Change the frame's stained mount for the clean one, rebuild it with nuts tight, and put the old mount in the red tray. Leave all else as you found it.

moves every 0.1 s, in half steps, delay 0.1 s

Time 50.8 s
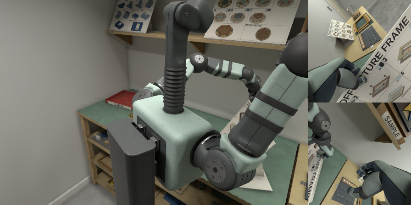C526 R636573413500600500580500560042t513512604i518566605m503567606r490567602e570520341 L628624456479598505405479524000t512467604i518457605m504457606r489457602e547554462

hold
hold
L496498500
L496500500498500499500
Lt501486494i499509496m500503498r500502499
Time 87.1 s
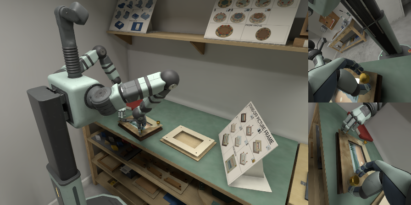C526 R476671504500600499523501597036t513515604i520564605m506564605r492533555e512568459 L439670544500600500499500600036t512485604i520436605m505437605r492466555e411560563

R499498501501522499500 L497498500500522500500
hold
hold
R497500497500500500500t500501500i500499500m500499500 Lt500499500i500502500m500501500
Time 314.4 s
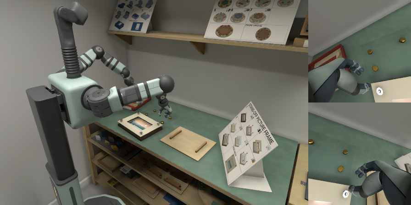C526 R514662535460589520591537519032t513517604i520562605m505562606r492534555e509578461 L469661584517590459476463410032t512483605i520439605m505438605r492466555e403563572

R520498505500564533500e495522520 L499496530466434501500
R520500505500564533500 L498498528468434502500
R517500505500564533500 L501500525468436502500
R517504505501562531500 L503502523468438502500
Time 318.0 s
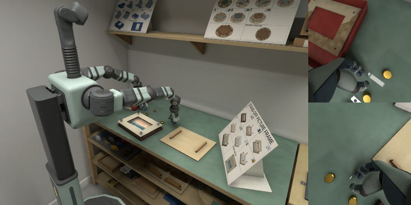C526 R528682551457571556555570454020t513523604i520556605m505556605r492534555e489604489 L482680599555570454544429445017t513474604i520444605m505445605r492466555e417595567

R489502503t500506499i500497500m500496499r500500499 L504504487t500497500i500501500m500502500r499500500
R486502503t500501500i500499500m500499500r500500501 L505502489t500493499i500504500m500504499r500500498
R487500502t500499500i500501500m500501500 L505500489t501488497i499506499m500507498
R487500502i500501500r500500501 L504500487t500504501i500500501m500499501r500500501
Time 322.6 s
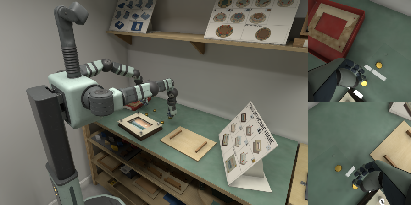C526 R522667551456570556554570454004t513535603i520553604m506549605r492536547e497592482 L482665593555570454544429445003t513461603i519445605m505448605r491464548e413580570

R459480445497500503500 L460482452499502504500
R450490439496500502500e540486431 L450492445499502504500
R444496434496500502500e538478434 L445498439496502504500
R441498431494502503500e528476441 L443498438496502504500
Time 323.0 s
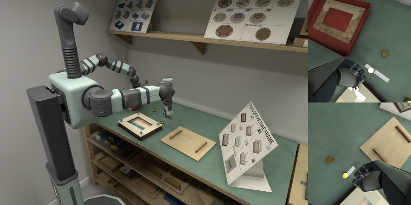C526 R513664539456570556553571453003t513535603i520553604m506549605r492536547e508589465 L473663581553570452545429446003t513461603i519444605m505448605r491464548e404573575

R446502432495502506500e520484450 L446500438499502504500
R450504436495500506500t501515494m498490495 L452500443499502504500
R457510446 L459506453499502504500
R463516457 L465512464
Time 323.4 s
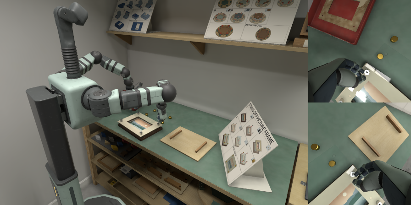C526 R502664526454570555550571451003t513535603i520553604m504549605r492536547e512587454 L463663569551570450546429447003t513461603i519444605m505448605r491464548e396571578

R472516471 L471514475
R480514481497500500500 L478512485
R487510488 L486508492
R494504492
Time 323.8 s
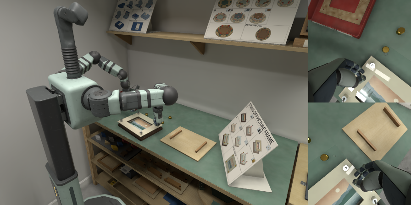C526 R498667522454570554550571450003t513535604i520553604m504549605r492536547e513588451 L459666565551570450546429447003t513461603i519444605m505448605r491464548e394572579

hold
Lt501488494m500511495r500499499
hold
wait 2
R485504486i499494499m501490494 L484502488e496508504
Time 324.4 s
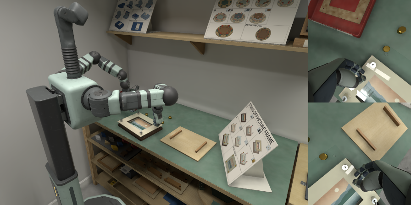C526 R498667522454570554550571450003t513535604i520553604m504549605r492536547e513588451 L459666565550570450546429447003t513462603i519445605m506448605r491463547e394572579

R472508474 L468504475501498501500
R465510470499498499500 L464504471
R468508473 L465504473
R477506478 L473504480
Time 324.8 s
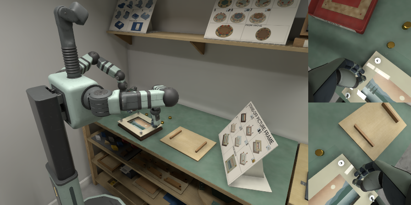C526 R492669517454570554550571451004t513535604i520553605m506549605r492536547e514589448 L452667559551570450547429447003t513462603i519445605m506448605r491463547e390573581

R484506485 L481502485500498500500
R493506490 L490502493
R497506494 L496504499
R498506496 L497506500
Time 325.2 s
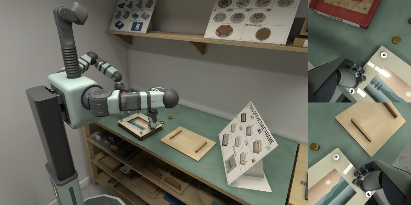C526 R490670515453570554550571451004t513535604i520553605m506549605r492536547e514590447 L450668557551570451547429448003t513462603i519446605m506449605r491463547e389573581

R500506497499498499500 L497504500
R500504497 L497504500
R500504497e499510507 L497504500
R499508499 L497506500
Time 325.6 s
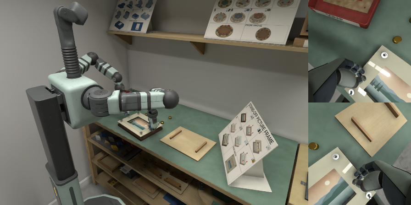C526 R490672515453570554550571451004t513535604i520553605m506549605r492536547e514591447 L450670557552570451547429448003t513462603i519446605m506449605r491463547e390574581

R500508497 L497506500
hold
hold
R500498497499500499500
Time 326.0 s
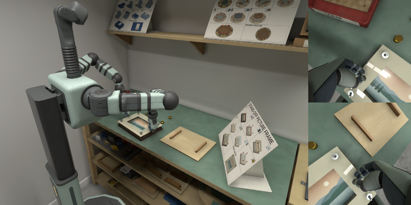C526 R490673515453570553550571451004t513535604i520553605m506549605r492536547e514592447 L450671557551570450547429448003t513462603i519446605m506449605r491463547e390575581

Rm498489493
Li500505499
R499502499 L497502500
R499508499 L497506500
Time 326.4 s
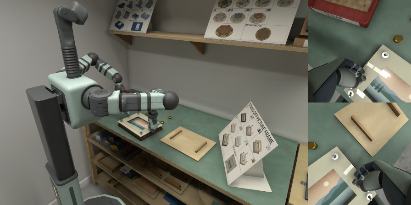C526 R490673515453570554550571451004t512535604i520553605m504549605r492536547e514592447 L450671557551570450547429448003t513462603i520445605m506449605r491463547e390575581

R499508499 L499508501
R499504499 L499504501
hold
R497504497 L497500500
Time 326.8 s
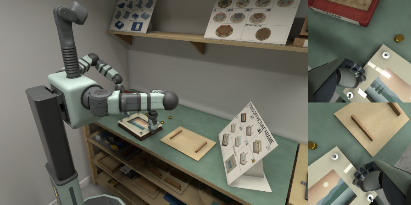C526 R490674515453570554550571451003t512534604i520553605m503548605r492536547e514593448 L450673557551570451547429448003t513462603i520445605m506448605r491463547e390576581

R497504494 L497500497
R500504494 Lt502488495i499506498m498511494
L501498499
R500504497
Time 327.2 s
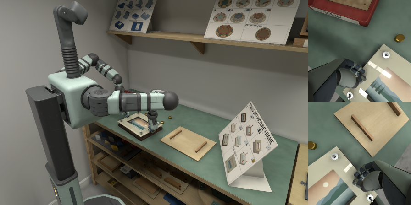C526 R490674515453570553550571451003t512534604i520552605m503548605r492536547e514593447 L450673557551570451547429448003t513462603i520445605m505449605r491463547e391576581

L500498500
R499504499 L499498501
hold
hold
L499498499
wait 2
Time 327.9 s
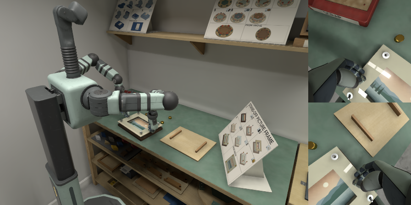C526 R490674515453570553550571451003t512534604i520552605m503548605r492536547e514593448 L450673557551570451547429448003t512462603i520446605m504449605r491463547e391576581

hold
hold
L500500500501500501500
L501500501
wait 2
R497502497t501508497i499497499m501495497 Lt501494498i500503499m501505497
R497498497t500501500i500499500m500501500 L500498500t501500500i500501500m500501500
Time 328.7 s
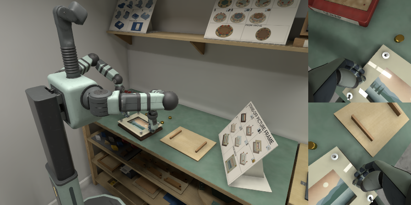C526 R490674515453570553550571451003t512534604i520552605m504548605r492536547e514593448 L450673558551570451547429448003t512463603i520445605m504448605r491463547e391576581

R500498497t500499500i500501500 L499498501t500501500i500499500m500499500
R500498497m499501500 L499496501
R501498496t500499500i500501500 L496496502t500501500i500499500m500499500
R501498493i500501500m500502500 L494496503i500499500
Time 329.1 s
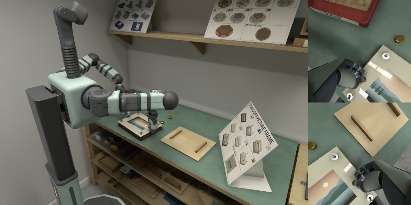C526 R490674515453571553551571450008t512532604i520554605m503550606r492536547e514592448 L450673558551571451548429448007t512465603i520444605m504446606r491463547e391576581

R504498490t500495500i500505500m500505499 L492498506t501504500i500496500m499496499
R508496488t501491500i500507500m501506499r500499504 L489498506
R510496487t501492500i500507500m501506499r500499505 L486496509t500502500i500498500m499496499
R511498486i500507500m501504500r500500505 L486498512t500503500m501500500r500501502
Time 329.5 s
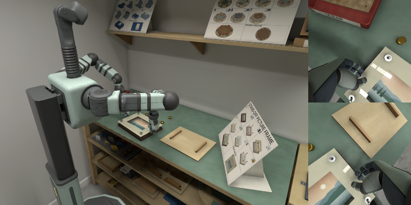C526 R492674512453571553551571450021t512525604i520560605m504556605r492535550e514592445 L448672560551571451547429448014t512468603i520440605m503442605r491463547e388575582

R507504487505500494500i500501500m502501500r500499505 L490504507505502494500t500507500m501502500r500502505
R500508492510502490500i500497500m501498500 L493508502510502490500t500508501i500501500m502502500r500502505
R497512494508502491500i500496500r500499503 L494512497507500493500r500502505
R497512497i500496500 L497512497i500502500r500501504
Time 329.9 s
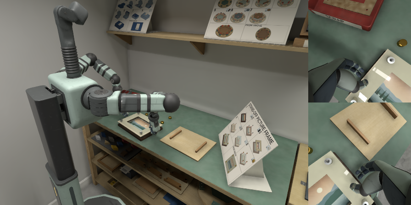C526 R493675511457570557554570453022t513523604i520559605m505556605r492534555e515593442 L447674561554570454544430444020t512475604i520441605m505444605r491466552e386576583

R501508501i500497500 L501508501501500499500i500502500
R503504503i500497500 L503504503t501501500i500503500
R496502499t500502500 L497502497
R490502493 L491500492
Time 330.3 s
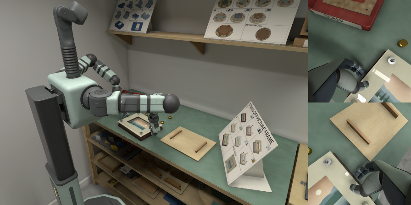C526 R493676511457570557554570454022t512521604i520556605m505556605r492534555e515593442 L447675561554570454543430444021t512477604i520444605m505444605r491466555e386577583

R494502497t501503500 L496500496
R500502503m500500501 L501500501
hold
Rt500504500
